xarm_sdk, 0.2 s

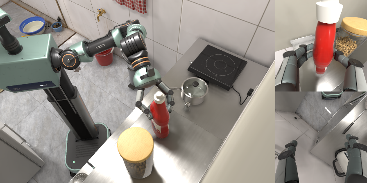R 658 -236 1214, 0 0 -100, 0 100 0, 126, tips 0 -75 146, 12 74 147, -12 74 147. L 522 597 1644, 87 23 -44, 26 -97 0, 44, tips 0 34 145, 12 -26 146, -12 -27 147. Camera 874 531 2272, -57 1 -82, 11 99 -7
right.set_servo_cartesian([657.6, -236.0, 1213.5, -179.9, -0.1, 180.0])
right.set_gripper_position(850)
right.move_thumb(0.0, -74.9, 145.6)
right.move_index(11.5, 73.6, 146.7)
right.move_middle(-11.5, 73.6, 146.7)
left.set_servo_cartesian([521.9, 596.9, 1643.6, -179.8, -64.1, 14.9])
left.set_gripper_position(294)
left.move_thumb(0.0, 34.4, 145.2)
left.move_index(11.5, -26.1, 146.4)
left.move_middle(-11.5, -26.8, 146.5)

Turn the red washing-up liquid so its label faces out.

right.set_servo_cartesian([657.0, -236.3, 1213.5, -179.9, -0.1, 180.0])
left.set_servo_cartesian([521.2, 596.8, 1644.7, -180.0, -64.0, 5.5])
left.set_gripper_position(194)
left.move_thumb(0.0, 13.9, 140.4)
left.move_index(11.5, -10.2, 142.4)
left.move_middle(-11.5, -11.7, 141.7)
